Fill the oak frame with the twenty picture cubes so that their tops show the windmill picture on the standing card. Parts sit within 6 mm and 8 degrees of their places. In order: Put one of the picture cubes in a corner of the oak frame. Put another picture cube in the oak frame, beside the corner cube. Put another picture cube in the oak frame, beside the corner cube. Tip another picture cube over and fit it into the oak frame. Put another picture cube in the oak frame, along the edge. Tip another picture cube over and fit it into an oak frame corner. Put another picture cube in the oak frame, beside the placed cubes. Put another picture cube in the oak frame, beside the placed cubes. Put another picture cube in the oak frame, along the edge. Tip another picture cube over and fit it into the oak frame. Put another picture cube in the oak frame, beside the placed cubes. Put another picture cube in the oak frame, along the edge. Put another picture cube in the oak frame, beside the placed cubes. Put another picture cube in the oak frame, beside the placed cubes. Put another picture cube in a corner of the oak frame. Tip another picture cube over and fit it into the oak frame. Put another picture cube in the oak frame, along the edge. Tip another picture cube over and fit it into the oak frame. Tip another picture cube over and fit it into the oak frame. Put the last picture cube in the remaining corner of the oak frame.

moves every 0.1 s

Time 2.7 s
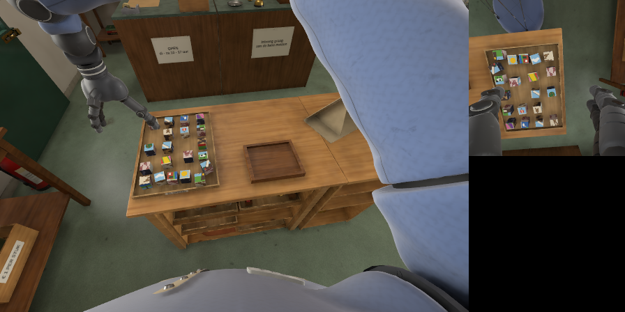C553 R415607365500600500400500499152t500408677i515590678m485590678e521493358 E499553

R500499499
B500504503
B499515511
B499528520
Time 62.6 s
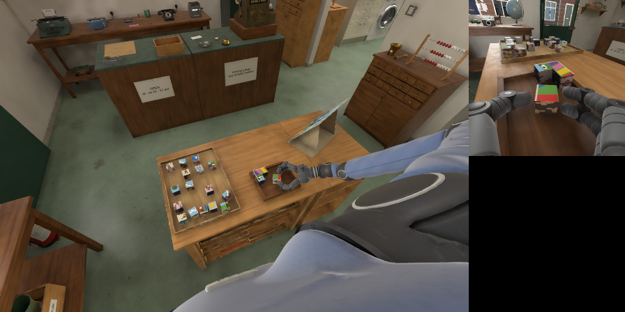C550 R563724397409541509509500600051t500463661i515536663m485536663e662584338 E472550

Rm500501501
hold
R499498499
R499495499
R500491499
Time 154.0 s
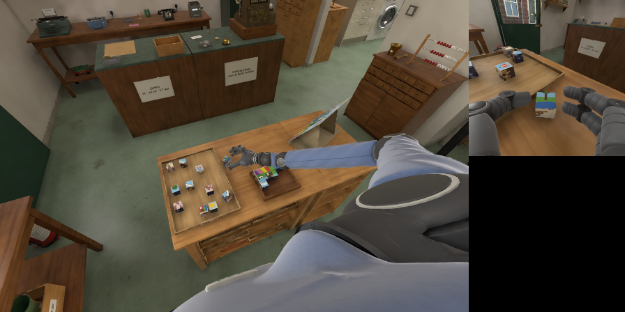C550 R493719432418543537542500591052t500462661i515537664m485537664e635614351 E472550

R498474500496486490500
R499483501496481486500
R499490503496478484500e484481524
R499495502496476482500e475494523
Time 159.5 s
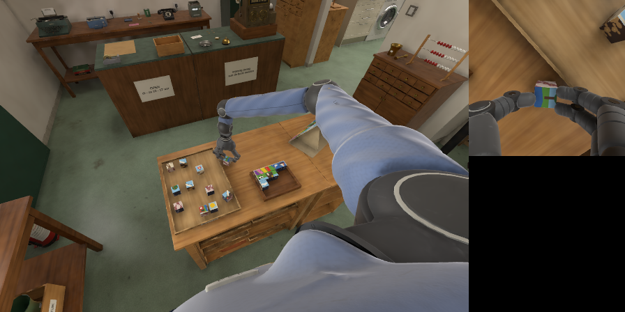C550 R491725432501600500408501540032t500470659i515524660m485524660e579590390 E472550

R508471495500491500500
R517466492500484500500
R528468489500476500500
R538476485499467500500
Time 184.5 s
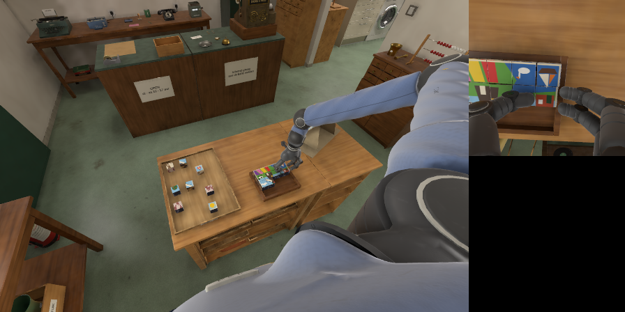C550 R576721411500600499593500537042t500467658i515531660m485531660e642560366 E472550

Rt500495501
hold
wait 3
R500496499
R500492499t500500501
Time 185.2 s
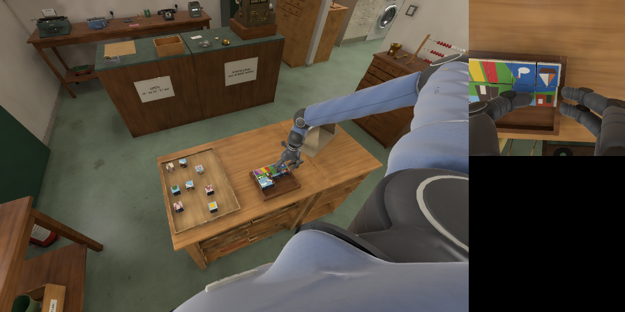C550 R576721411500600499593500537047t500464659i515533660m485533660e642560366 E472550

R498486499t500502500
R496478498e502492499
R489478499t500502499
R479484501
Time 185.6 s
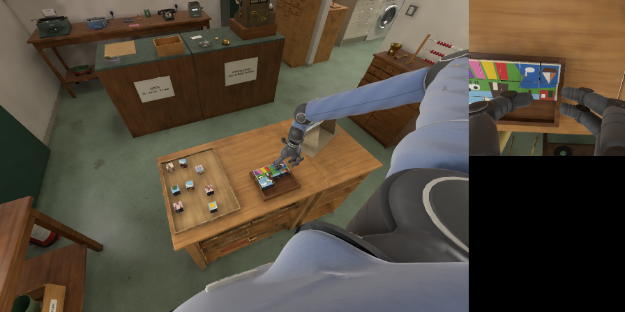C550 R574714411500600500593500537045t500465659i515533660m485533660e644557365 E472550

R466492502
R453496504500501500500
R446499504
R441499505e456506530
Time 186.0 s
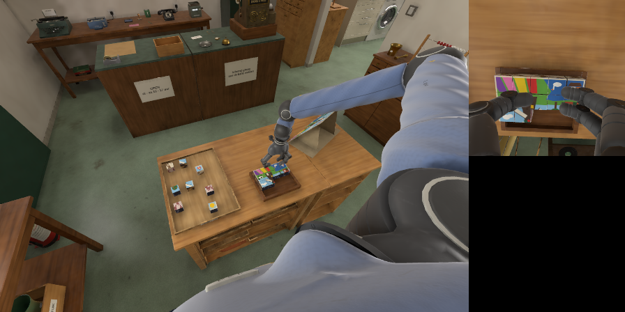C550 R555712413500600500593500536045t500466659i515533660m485533660e632558374 E472550

R438498505e452504530
R437497505500501500500
R439498504
R439498504
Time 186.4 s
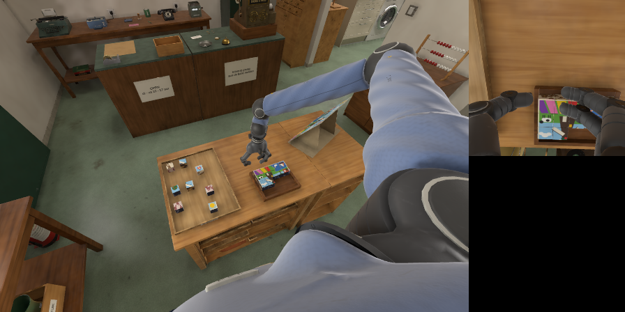C550 R528712416500600499593500536045t500466659i515533660m485533660e610560386 E472550

R439498505
R438498506e445505519
R439498505501501500500
R438497505
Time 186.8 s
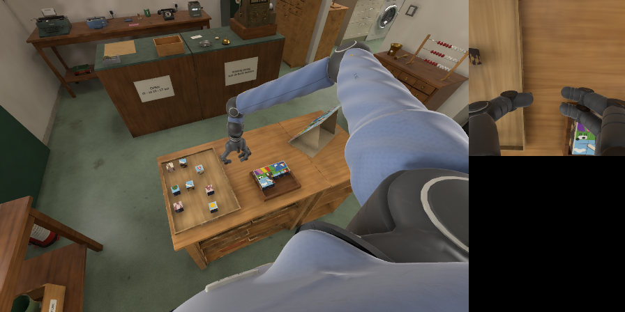C550 R501712418500600500594500535045t500466659i515533660m485533660e587563394 E472550

R438498505
R438498505
R439499504500501500500
R438498505
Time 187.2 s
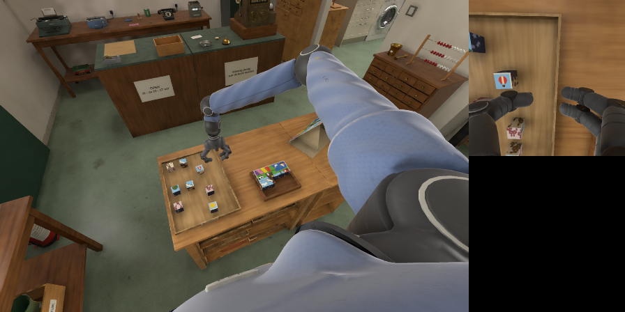C550 R474712421500600499594500534045t500466659i515533660m485533660e562567398 E472550

R439498505
R439498505
R439501504
R442505504501501500500
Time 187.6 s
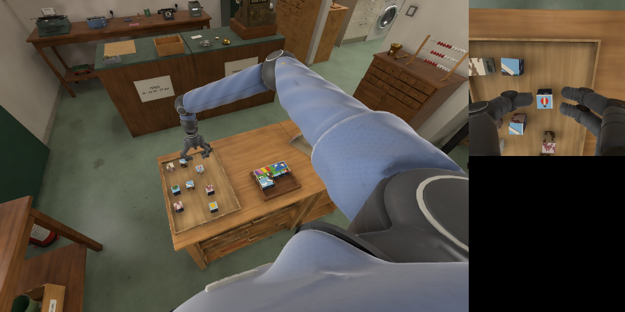C550 R447712424500600499594500534045t500466659i515533660m485533660e537570397 E472550

R448510504
R459513503
R471512502502500501500
R485508501
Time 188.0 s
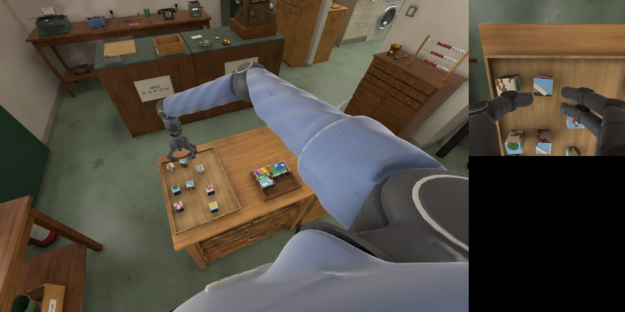C550 R428718426501600499594500533045t500466659i515533660m485533660e517577392 E472550

R495503500
R499500499
R499499499
hold
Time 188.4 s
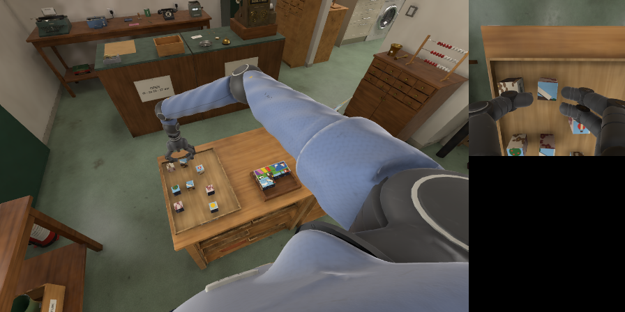C550 R426719426500600500594500533045t500466659i515533660m485533660e514578391 E472550

hold
hold
hold
hold
R501498499
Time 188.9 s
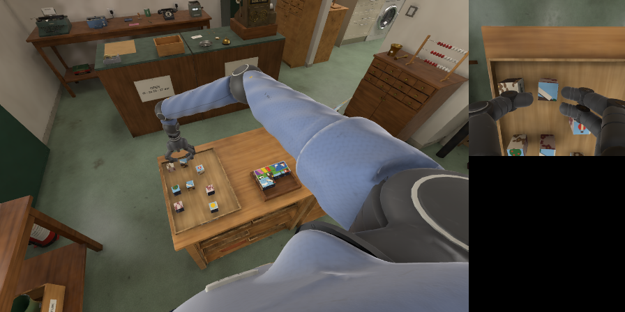C550 R426719426500600500594500533045t500466659i515533660m485533660e515578391 E472550

hold
hold
R500499498
hold
R500500499
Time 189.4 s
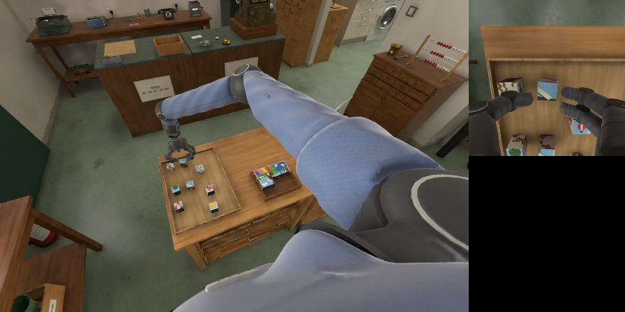C550 R426719426500600500594500533045t500466659i515533660m485533660e515578391 E472550

R500507500
R500513500500501500500
R500512499
R500507498500500500500
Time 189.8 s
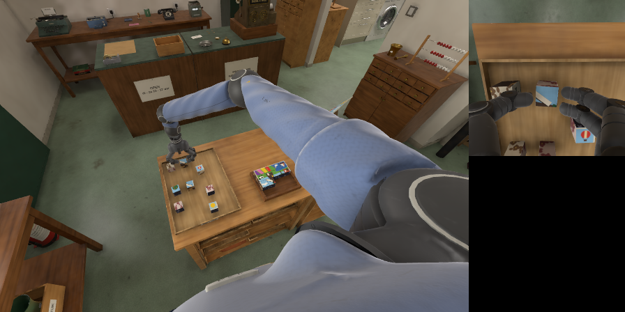C550 R426724426500600500595500532045t500466659i515533660m485533660e513581390 E472550

R500503499
hold
hold
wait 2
R499498498
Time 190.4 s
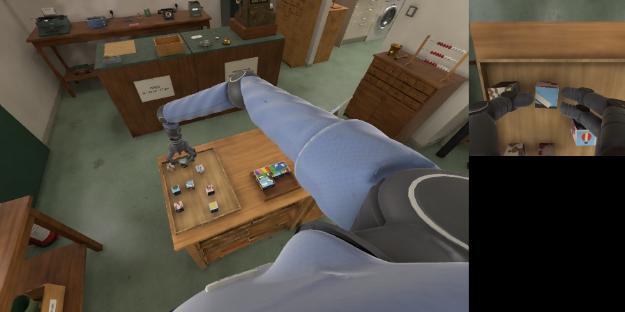C550 R426725426500600500595500532045t500466659i515533660m485533660e513582389 E472550

hold
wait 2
Rt500510500i500491500m500491500
Rt500502500i500499500m500499500
Rt500504499i500498499m500498499
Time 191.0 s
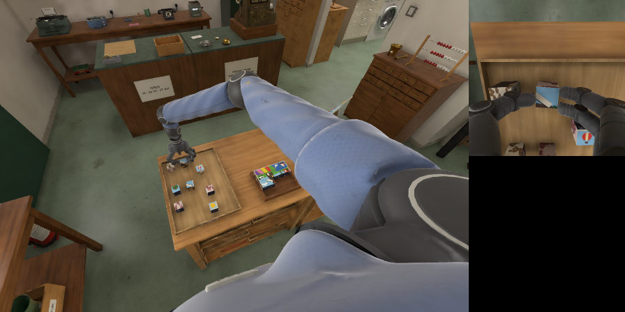C550 R426725426500600500595500532035t500471659i515528660m485528660e513582389 E472550

Rt500503500i500495500m500495500
Rt500503500i500495500m500495500
Rt500503500i500495500m500495500
Rt500500499i500499499m500499499
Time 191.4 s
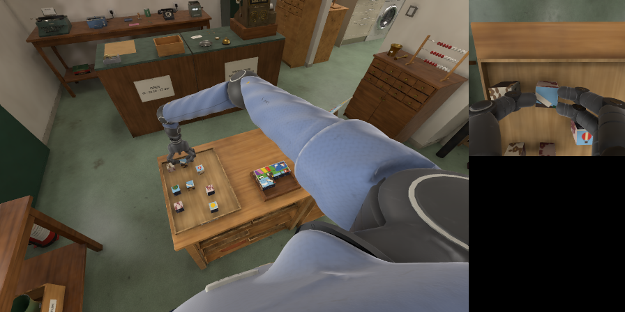C550 R426725426500600500595500532033t500471659i515526660m485526660e513582390 E472550

Rt500503498i500498499m500498499
Rt500504497i500498498m500498498
Rt500503498i500498499
Rt500505498i500497499m500497499
Ri500496499m500496499
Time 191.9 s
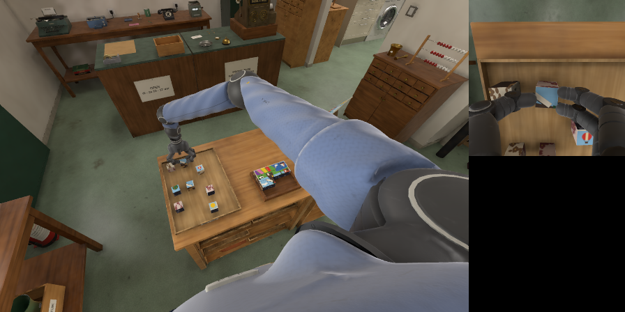C550 R426725426500600500595500532032t500472658i515526660m485526659e513582389 E472550

R500496499t500506498
R500491499i500495499
R500482498
R502473498500501500500t500506497m500495498
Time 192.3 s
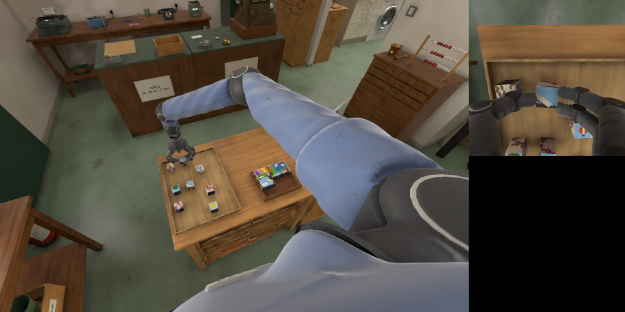C550 R426720426500600500595500532032t500472658i515526660m485527660e514579390 E472550

R509469496500503500500
R518470494500506500500e522482510
R530478491499509500500
R542487489499513500500
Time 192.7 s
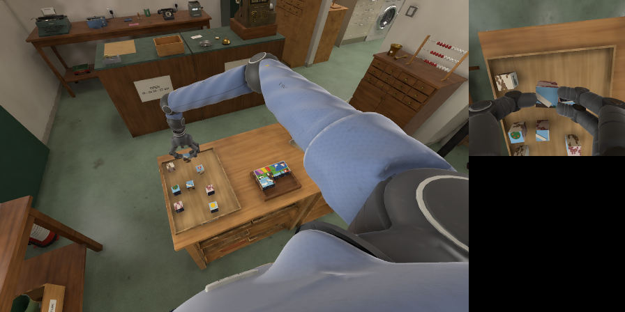C550 R437709424499600501598500521032t500472658i515526660m485526660e527571395 E472550

R551496486499516499500
R556499485499518499500
R560499484499519500500
R560499484499519500500
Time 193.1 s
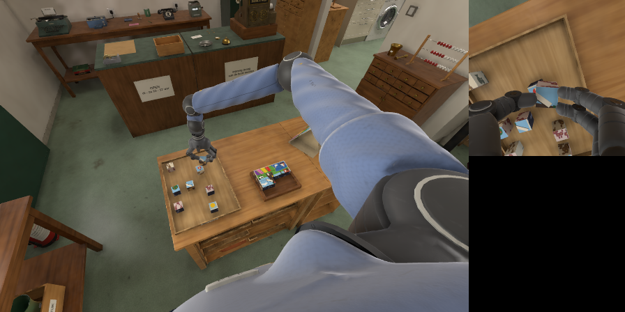C550 R462708417500600500600500493032t500472658i515526660m485526660e553571398 E472550

R560499484499519500500
R559499484499519500500
R561499484499519499500e557499491
R560499484500518499500e555497489
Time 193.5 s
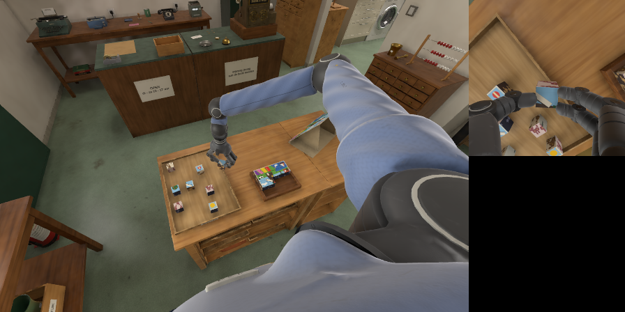C550 R489708411500600501593501464032t500472658i515526660m485526660e580571395 E472550

R558499484500518499500
R559499484499519500500
R558498485499519500500
R559499484499518499500
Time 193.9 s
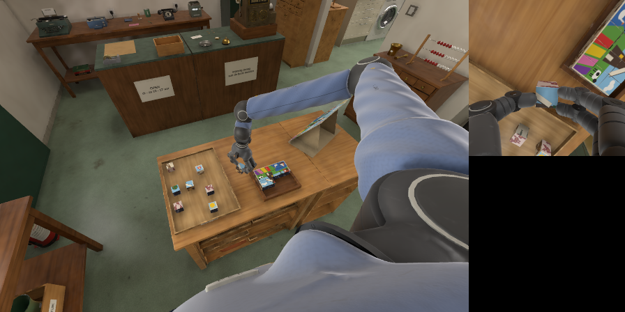C550 R515708404500600500579500439032t500472658i515526660m485526660e606570387 E472550

R560499484500519500500e552495475
R559499484500519500500e552492473
R559499484499518500500
R559499484499518500500
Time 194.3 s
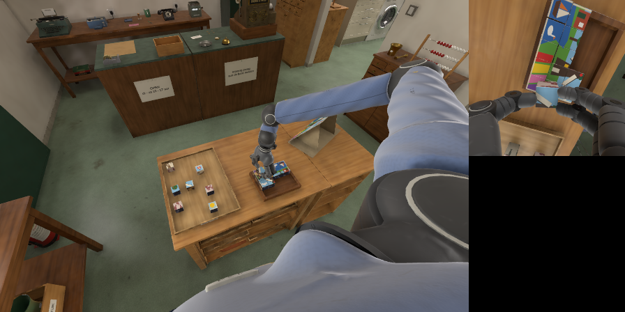C550 R542708398500600500558500419032t500472658i515526660m485526660e629567375 E472550

R554498486500517500500
R547499488500515499500
R535500490499511499500
R523501493500508500500
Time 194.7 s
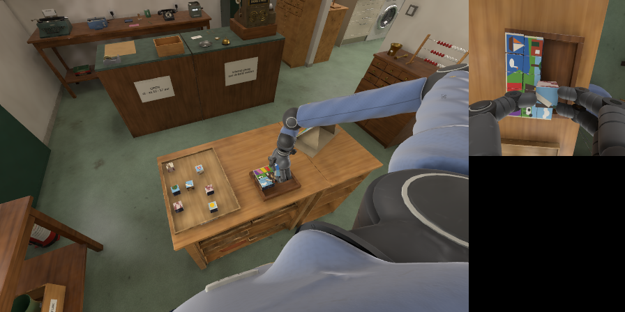C550 R560709394500600500540500408032t500472658i515526660m485527660e645564363 E472550

R513501496500505500500
R505500497
R501500498
R500499499
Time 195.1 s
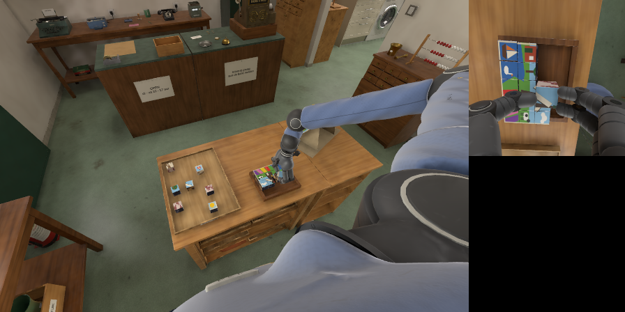C550 R563710393500600500537500407032t500472658i515526660m485527660e648564360 E472550

hold
hold
hold
R499503500500499499500
R498508501501499498500
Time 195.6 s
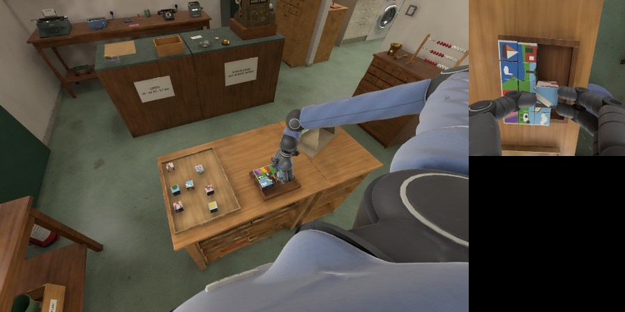C550 R562711394501600500538499408032t500472658i515526660m485527660e647564361 E472550

R499513500e492503507
R500516499e492505506
R499515499
R500513498
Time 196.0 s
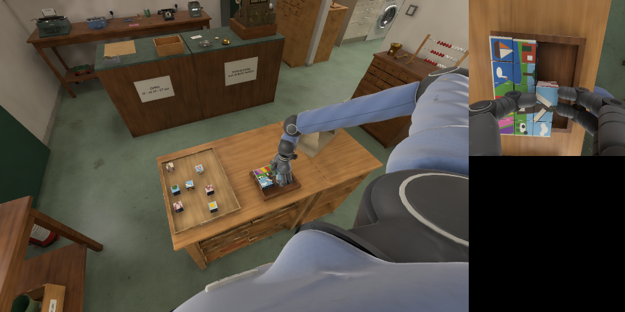C550 R562718394502600500538500408032t500472658i515526660m485527660e644567363 E472550

R499508499
R498504499
R497502500
R497500500
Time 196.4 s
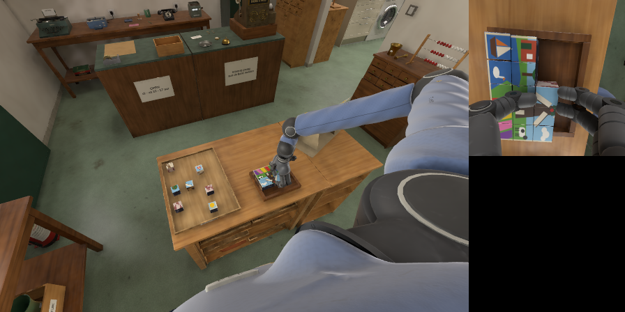C550 R562721394502600500538500408032t500472658i515527660m485527660e642568364 E472550

R498499500
Ri500494498m500495499
hold
hold
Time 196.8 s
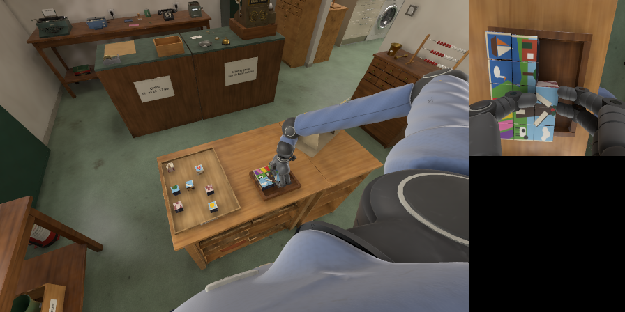C550 R561721394502600501538500408032t500472658i515527660m485527660e642568365 E472550

R499499499t500503499i500497499m500497499
Rt500499500i500499500m500500499
Rt500498500i500502500m500502500
Rt500497500i500503500m500503500
Rt500495500i500505500m500505500
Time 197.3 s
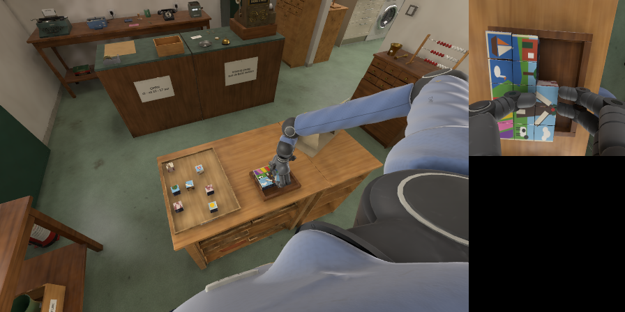C550 R561721394502600501538500408035t500471658i515528661m485528660e642568365 E472550

Rt500494501i500505500m500505500
Rt500494501
hold
hold
Rt500498501
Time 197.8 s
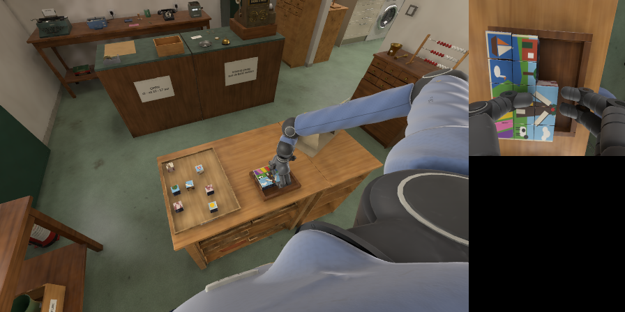C550 R561721394502600501538500408045t500465658i515533661m485533660e642568365 E472550

hold
R500498499
R500496499
R499492499t500500501
R498486498t500501500
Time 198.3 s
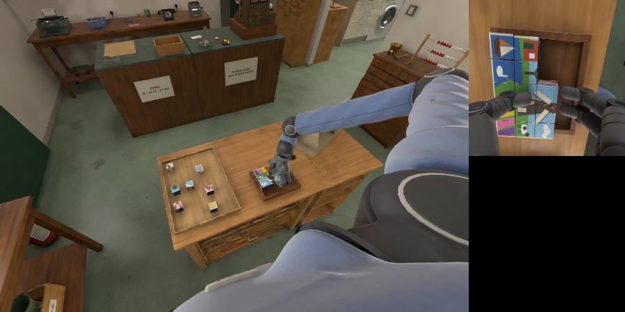C550 R561719394502600501538500408046t500464659i515533661m485533660e642568364 E472550

R497479498t500502500
R489478497
R478484497
R465492496499499500500
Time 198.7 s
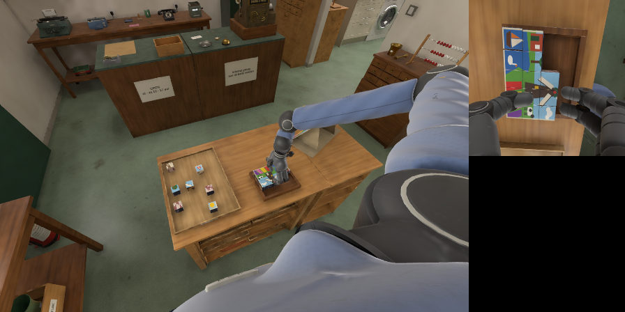C550 R554711394501600501539500408045t500466659i515533661m485533660e642566365 E472550

R453497494e468508524
R445499493500499500500e459510528
R440498493e454511529
R438498492500499500500
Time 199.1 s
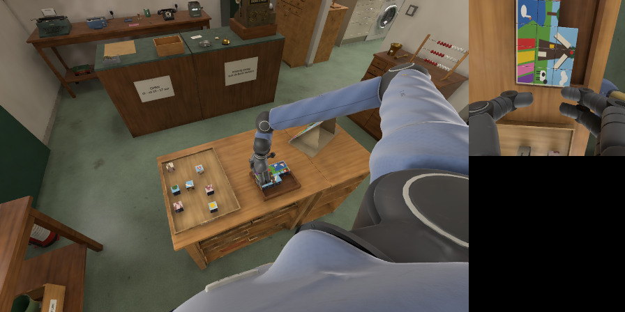C550 R530711391501600500540500408044t500466659i515533661m485533660e625570377 E472550

R437498492
R439499492500499500500
R438498492
R438498492500499500500e445510519
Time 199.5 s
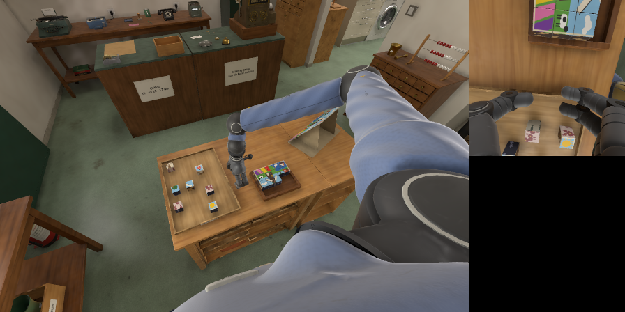C550 R503711388501600500541499409044t500466659i515533661m485533660e602577387 E472550

R438498492e444507517
R438498493501499501500e444509513
R438499492e444510510
R438499492500499500500
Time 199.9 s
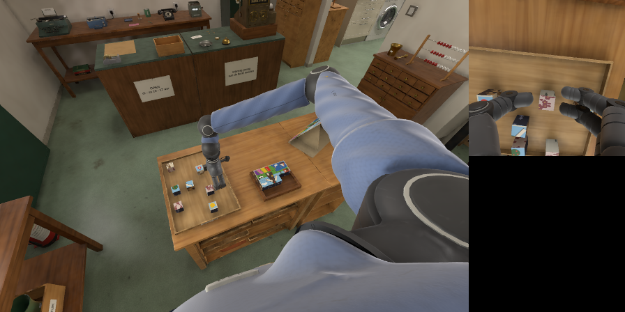C550 R475712385501600500542500409044t500466659i515533661m485533660e576580394 E472550

R439498492500499500500
R439499492
R439499492501499501500
R439501492e442506497
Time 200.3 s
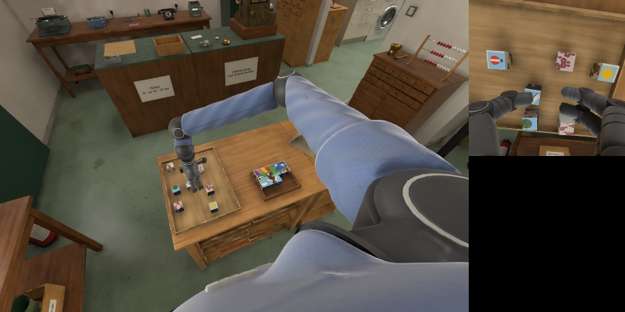C550 R452712382501600500543500410044t500466659i515533661m485533660e550584395 E472550

R440505492500499500500
R448509494
R458513494501499501500
R472512496
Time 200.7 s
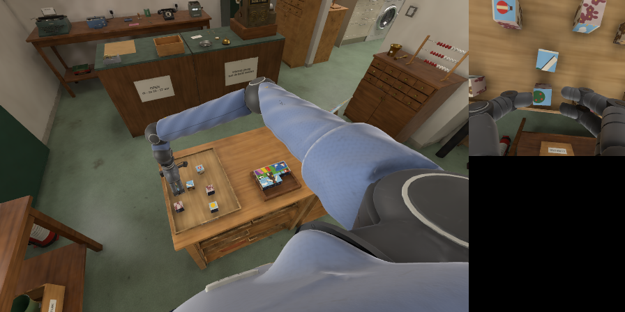C550 R427717379501600499545499411044t500466659i515533661m485533660e527588391 E472550

R485507497
R494503498
R498501499
hold
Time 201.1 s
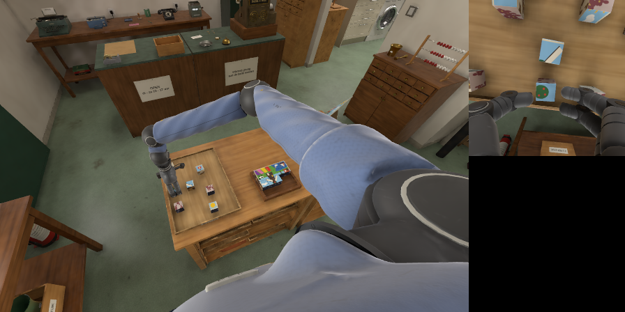C550 R424719379500600500545500410044t500466659i515533661m485533660e523590390 E472550

hold
hold
R499507500
R499515501500499500500
R500513500
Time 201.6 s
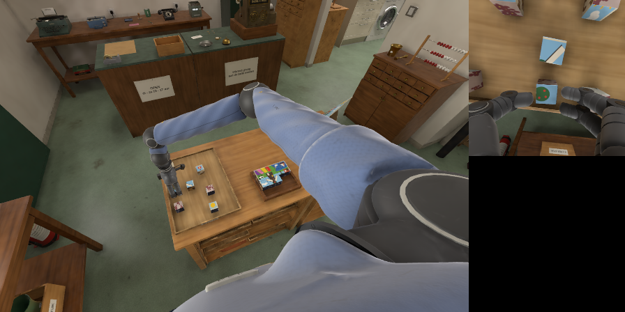C550 R424723380500600500545500411044t500466659i515533661m485533660e522592389 E472550

R500507499
R500502499
hold
hold
